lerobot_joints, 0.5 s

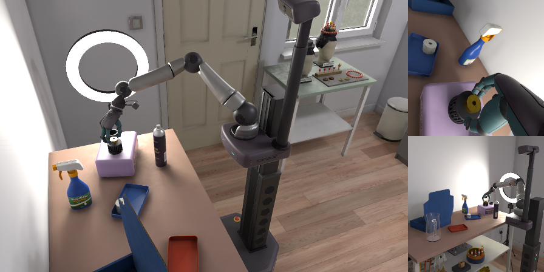R joints 53 58 55 68 -20 48 -47, 664 -168 1178, -2 0 -100, 84 54 -2, 49, tips 15 15 124, 24 79 126, 6 79 125, -10 41 63, -21 39 58. Torso joints 873. Base. Camera 736 1144 2120, -30 -75 -59, -93 36 2
{"j1.pos": 52.7, "j2.pos": 57.8, "j3.pos": 55.4, "j4.pos": 68.1, "j5.pos": -19.6, "j6.pos": 47.5, "j7.pos": -46.6, "grip.pos": 51, "thumb_x.pos": 15.0, "thumb_y.pos": 15.0, "thumb_z.pos": 124.3, "index_x.pos": 23.9, "index_y.pos": 78.6, "index_z.pos": 125.8, "middle_x.pos": 6.0, "middle_y.pos": 78.8, "middle_z.pos": 125.3, "ring_x.pos": -10.2, "ring_y.pos": 40.8, "ring_z.pos": 63.2, "little_x.pos": -21.5, "little_y.pos": 39.3, "little_z.pos": 57.9, "t1.pos": 872.7, "forward.pos": 0.0, "left.pos": 0.0, "turn_left.pos": 0.0}

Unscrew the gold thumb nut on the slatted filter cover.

{"j1.pos": 16.3, "j2.pos": 37.3, "j3.pos": 3.5, "j4.pos": 83.0, "j5.pos": -25.9, "j6.pos": 26.1, "j7.pos": 34.9, "grip.pos": 51, "thumb_x.pos": 14.9, "thumb_y.pos": 14.9, "thumb_z.pos": 124.3, "index_x.pos": 23.9, "index_y.pos": 78.5, "index_z.pos": 125.9, "middle_x.pos": 6.0, "middle_y.pos": 78.6, "middle_z.pos": 125.3, "ring_x.pos": -10.1, "ring_y.pos": 39.7, "ring_z.pos": 65.7, "little_x.pos": -21.3, "little_y.pos": 39.1, "little_z.pos": 59.4, "t1.pos": 872.7, "forward.pos": 0.1, "left.pos": 0.0, "turn_left.pos": 0.0}
